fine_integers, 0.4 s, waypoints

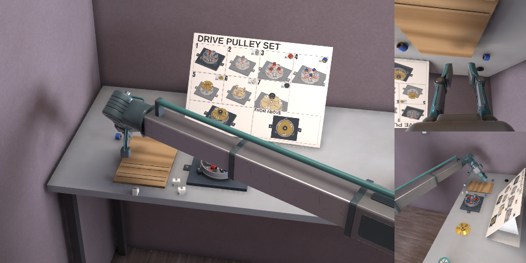R 951 -516 75, 2 -62 -78, 99 13 -7, 30. Base. Camera 457 972 1185, 17 -80 -58, -98 -20 0
95114,-51598,7525,16909,19803,-6712,3008,0,0,0

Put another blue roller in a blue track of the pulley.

102619,-53148,5111,16631,17401,-7702,3008,33,0,0
